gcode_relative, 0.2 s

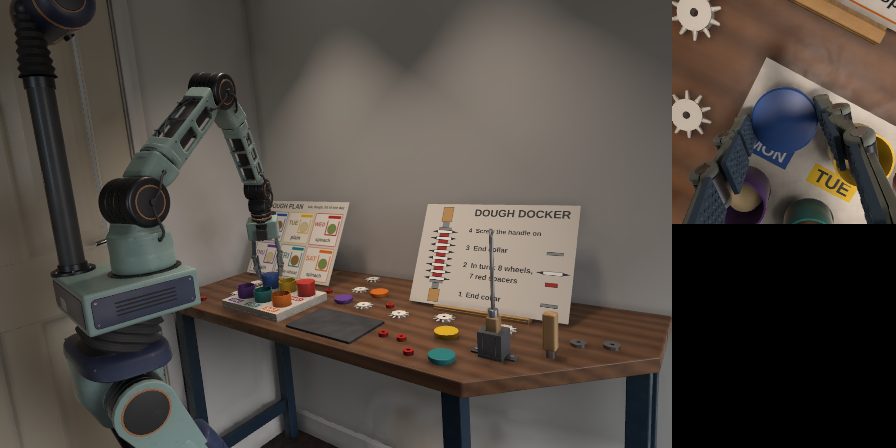R 505 260 83, 14 16 -98, 76 -64 0, 56. Base. Camera -298 -1020 472, 65 74 -17, 74 -66 -8

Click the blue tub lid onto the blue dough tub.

G91 G1 X0.1 Y0.4 Z-3.8 A0.0 B0.0 C0.0 S69.3
